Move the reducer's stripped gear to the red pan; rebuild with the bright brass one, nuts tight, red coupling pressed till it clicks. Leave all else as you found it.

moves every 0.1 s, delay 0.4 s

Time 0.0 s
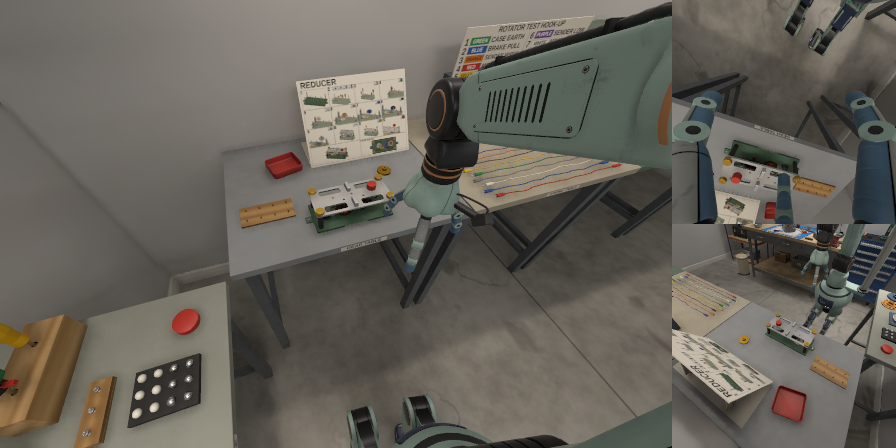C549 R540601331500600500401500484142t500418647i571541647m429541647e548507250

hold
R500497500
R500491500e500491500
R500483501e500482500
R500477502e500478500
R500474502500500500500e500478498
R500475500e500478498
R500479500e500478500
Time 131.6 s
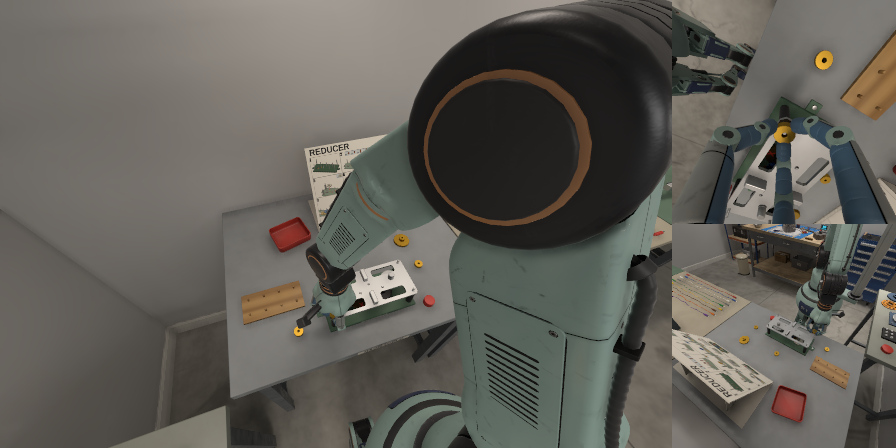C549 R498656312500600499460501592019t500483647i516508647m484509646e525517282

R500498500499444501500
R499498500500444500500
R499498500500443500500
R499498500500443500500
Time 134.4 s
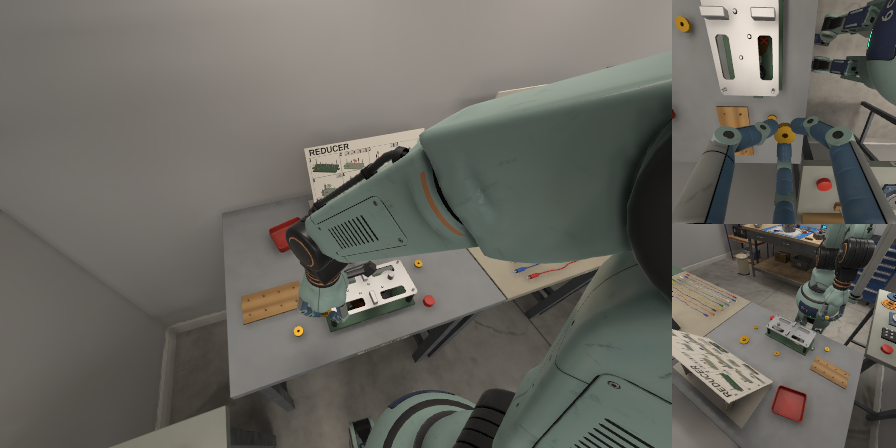C549 R493635305500600499475500403019t500484647i516508647m484509646e536509264

R498545497500531500500
R499537498500530500500
R500529499500525501500
R500521500500514501500
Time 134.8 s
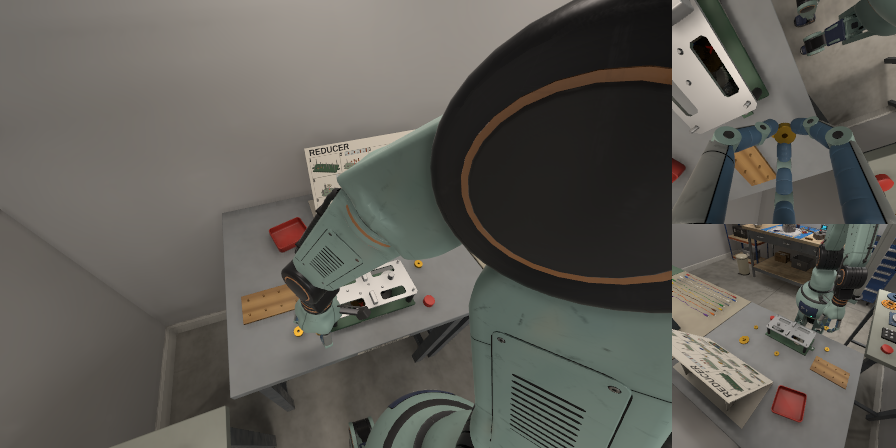C549 R490654301501600499435500424019t500484647i515508647m484509646e523515275

R500513500501505500500t500507497i489495495m511494495
Rt500501499i498499499m502499499
Rt500498500i501501500m499501500
Rt500496500i503502500m497502500
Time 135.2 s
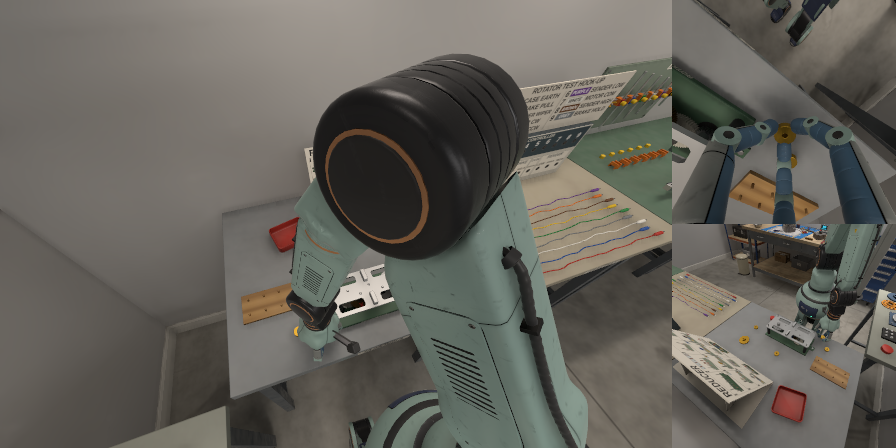C549 R490671300501600499409500459019t500484647i515508647m484509646e511525286

Rt500492500i506504500m494503500
Ri506504500m494504500
Ri504502500m497502500
Rm499500500
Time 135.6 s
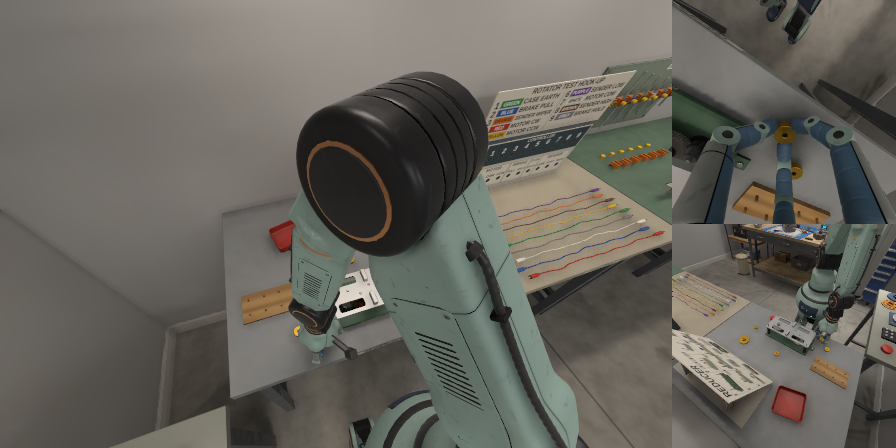C549 R490674300501600500407500463022t500482647i517509647m483510647e508527288

hold
hold
R500492500i499500500
R501483501500502500500t500494500i504503500m496503500
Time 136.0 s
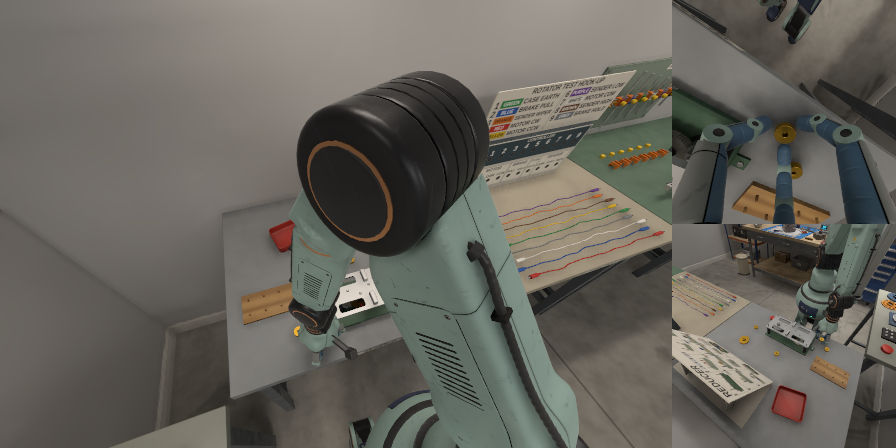C549 R490674300501600500407500463036t500474647i523513647m477513647e508527288

R504474504499511501500t500483500i515509500m485509500
R508468509499521502500t500472500i525515500m476514500
R514464517499526502500t500465500i531518500m469518500
R519463523498527502500t500468499i529517499m471517499
R522465527498527502500
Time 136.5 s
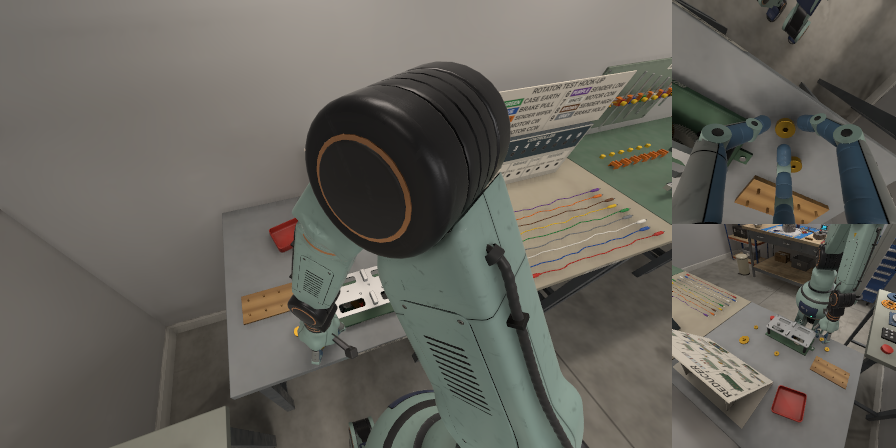C549 R490669300500600499406500466041t500471647i524514647m476514647e514522284

R524469529498527501500
R526476532498526501500t500497500
R528483535498527501500
R526497532498527501500
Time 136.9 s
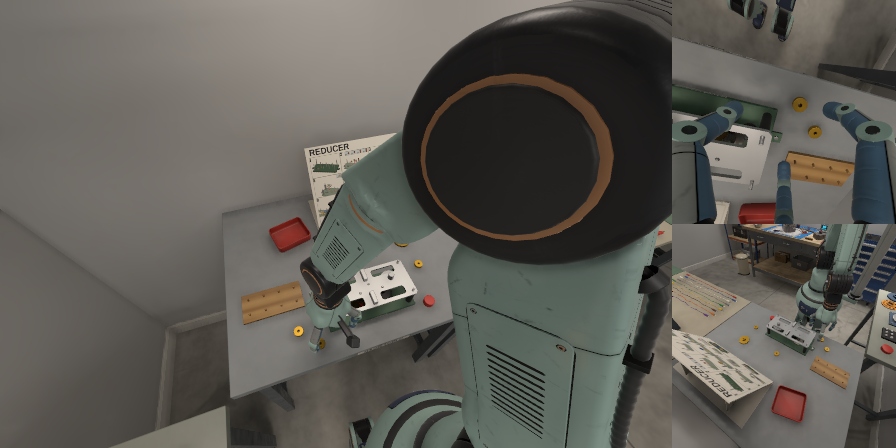C549 R496655307497600498400497500110t500436647i554531648m446531648e526515278

R522509528498526501500
R514515518498520500500
R507514509498513500500
R502509503500506500500
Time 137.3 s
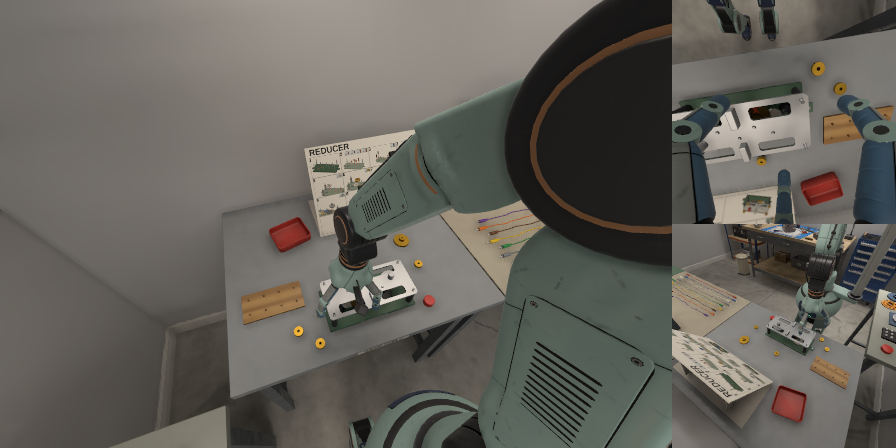C549 R508644323492600497411495546131t500426647i563537647m437537646e537513278

hold
R500500499500500500500
hold
hold
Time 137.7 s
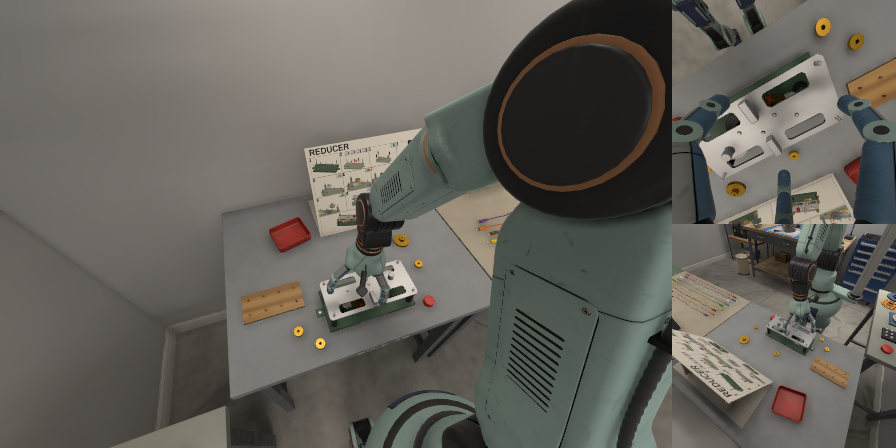C549 R514649329490599496426496567131t500426647i563537647m437537646e537515284

R500507500
R500514499t500507500i495497500m506496500
R500516499t500507501i498499501m503498501
R499513500t500509501i489494502m511493502
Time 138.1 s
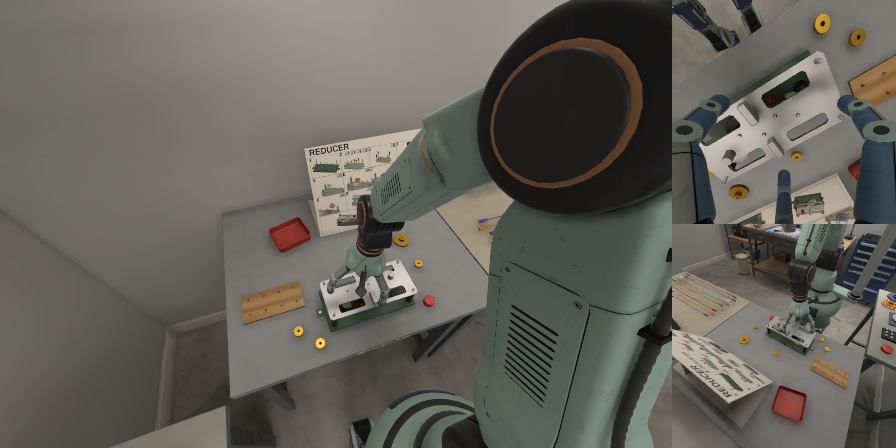C549 R514650329490599496427496568131t500426647i563537647m437537646e537516285

R500508500t500507500i496498500m501499500
Rt500502500i498499499m499500500
Rt500494500i500500499
Rt500494500i498499499
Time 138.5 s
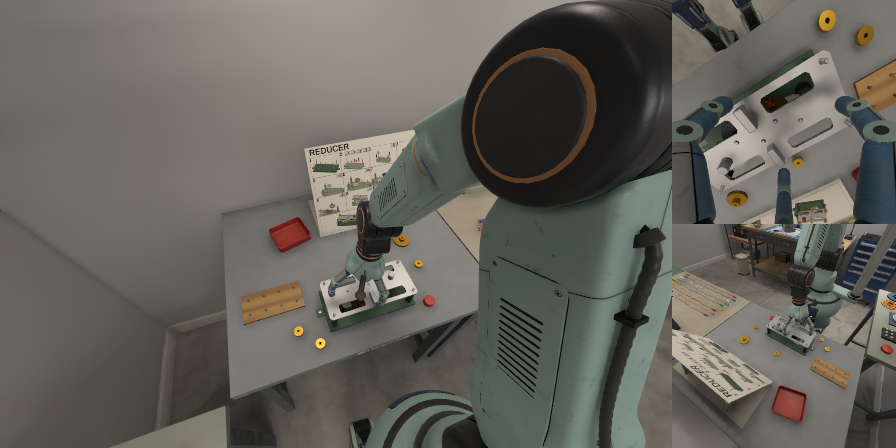C549 R514654329490599496427496568123t500431647i561535647m440535646e535518288

Rt500507501i491495501m511493502
Rt500519500i481489500m522487501
Rt500524500i475485499m529483499
Rm527482499
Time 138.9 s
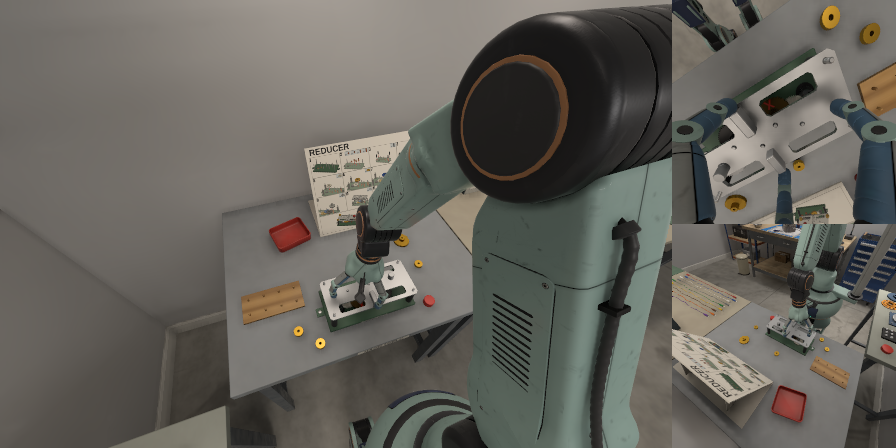C549 R514656329491599496427496568119t500433647i556533647m440536647e535519290

Rt500523499i487492498m528480498
R498499500500500500500t500516500i501501500m520483500
Rt500512500i510506501m514485500
Rt500508500i514508501m510487500
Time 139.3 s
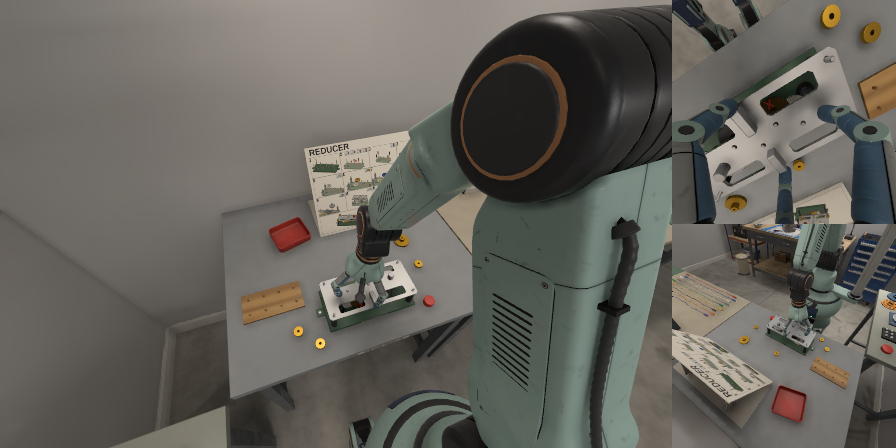C549 R514656329490599496427496568101t500436647i539523647m444535647e535519290

Rt500512500i507504500m514484500
Rt500520500i493496499m524480499
Rt500524500i486492498m529478498
Ri487493498
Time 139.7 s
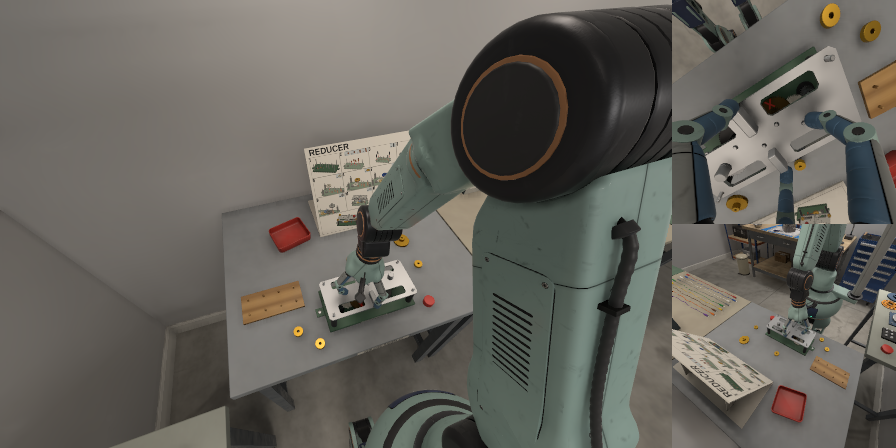C549 R514656329490599496427496568098t500436647i535520647m444536647e535519290

Rm528477498
R499499500i498499499
hold
R499499500
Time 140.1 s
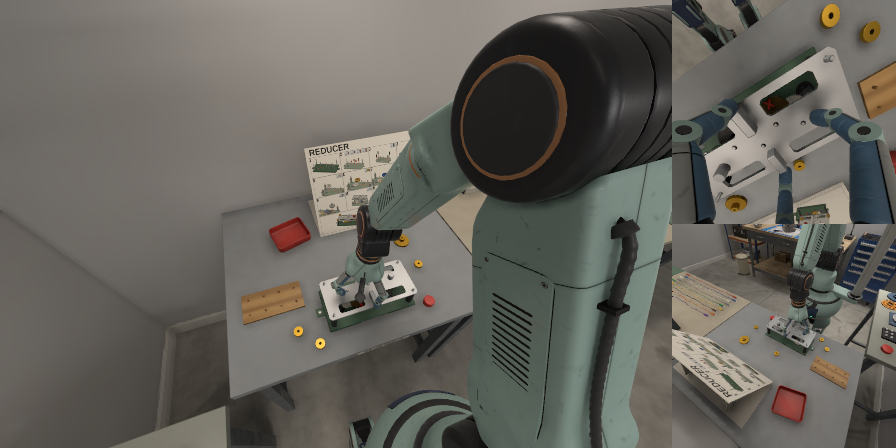C549 R514656329490599496427496568096t500436646i533519646m444535646e535519290

hold
R499499500m526475498
hold
hold
